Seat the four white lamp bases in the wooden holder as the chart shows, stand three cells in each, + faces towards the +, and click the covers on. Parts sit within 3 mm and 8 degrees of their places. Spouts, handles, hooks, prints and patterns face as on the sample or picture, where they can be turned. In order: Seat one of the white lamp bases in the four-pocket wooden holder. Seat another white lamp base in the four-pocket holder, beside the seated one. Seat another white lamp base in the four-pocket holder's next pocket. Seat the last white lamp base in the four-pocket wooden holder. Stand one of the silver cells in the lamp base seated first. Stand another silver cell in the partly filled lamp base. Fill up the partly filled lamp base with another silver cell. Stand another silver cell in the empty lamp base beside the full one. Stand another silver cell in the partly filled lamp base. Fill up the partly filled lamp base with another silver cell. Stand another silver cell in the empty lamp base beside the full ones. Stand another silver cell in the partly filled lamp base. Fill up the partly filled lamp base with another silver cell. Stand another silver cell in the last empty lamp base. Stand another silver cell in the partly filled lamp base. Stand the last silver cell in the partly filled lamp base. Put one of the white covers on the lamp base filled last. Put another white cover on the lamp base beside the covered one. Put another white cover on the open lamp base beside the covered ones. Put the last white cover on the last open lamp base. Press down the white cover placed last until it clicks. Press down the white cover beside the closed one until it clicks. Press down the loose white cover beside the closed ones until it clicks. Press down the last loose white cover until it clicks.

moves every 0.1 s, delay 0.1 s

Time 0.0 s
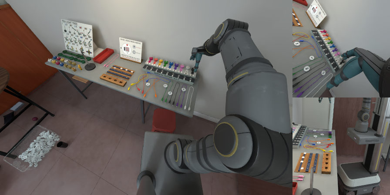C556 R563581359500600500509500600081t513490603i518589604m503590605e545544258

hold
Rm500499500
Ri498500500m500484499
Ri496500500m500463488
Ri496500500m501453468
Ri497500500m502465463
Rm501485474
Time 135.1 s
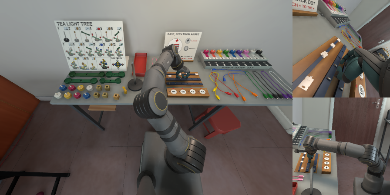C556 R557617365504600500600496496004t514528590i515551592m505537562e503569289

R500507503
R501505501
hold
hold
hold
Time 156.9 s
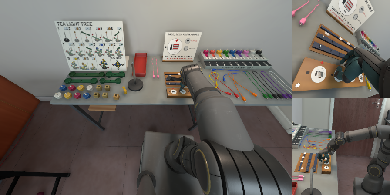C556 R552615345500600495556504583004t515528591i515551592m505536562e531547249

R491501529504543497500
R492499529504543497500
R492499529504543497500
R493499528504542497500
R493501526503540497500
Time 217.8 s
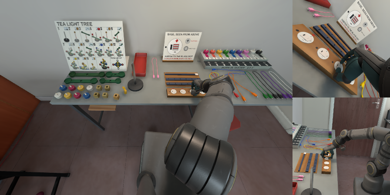C556 R569616338502600505507495600009t515524590i515553592m506537555e520550253

R507491513m500500505
R514493527499499500500m500500505
R521497539500498500500
R526501550500497501500m499500502
R529502555
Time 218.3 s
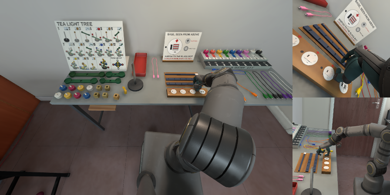C556 R573614347502600504506496600012t514522590i514556592m506537561e526548257

R530503558501498501500m500500501
R530502559501498501500
R528502556501497501500
R526502551
R521503540
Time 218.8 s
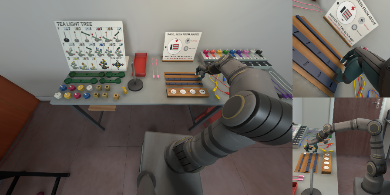C556 R584614368500600504502496600012t514523590i514557592m505537562e553548270

R515503529501499500500
hold
R504501508
hold
hold
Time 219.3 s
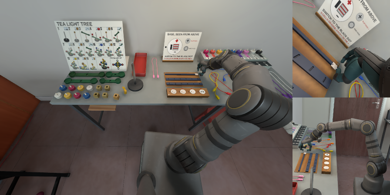C556 R589615378500600505501495600012t514523590i514557592m505537562e564553278

hold
hold
hold
hold
R499499500
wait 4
R498503500500501500500
R496506500
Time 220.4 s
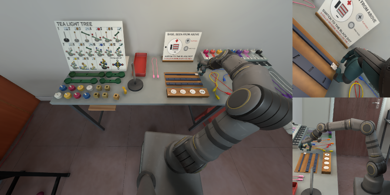C556 R589615378500600505501495600012t514523590i514557592m505537562e564553278

R495509500500502499500
R495511500
R497510500
R499509500500501500500
hold
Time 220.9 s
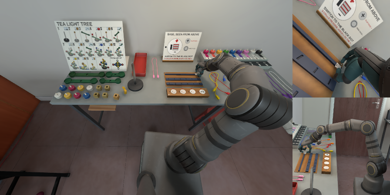C556 R587619378501600505503495600012t514523590i514557592m505537562e563553278

R500503500
hold
Rt500503500i500497499
Rt501505500i501494499
hold
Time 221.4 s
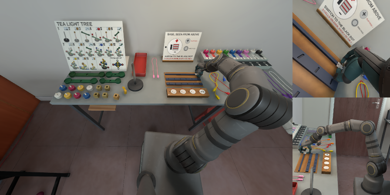C556 R587620378501600505503495600010t514524590i514555592m505537562e563553278

Ri500495500
Ri500496500
Rt500498499i500499499
Rt500501498i501497498m500500498
Rm500500497
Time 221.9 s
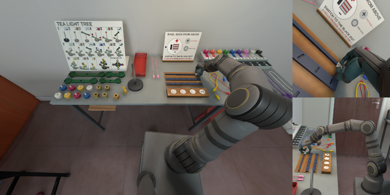C556 R587620378501600505503495600005t515525590i515550591m505537562e563553278

Rt500504499
Ri500497499m500500497
hold
Ri500496499m500500497
hold
hold
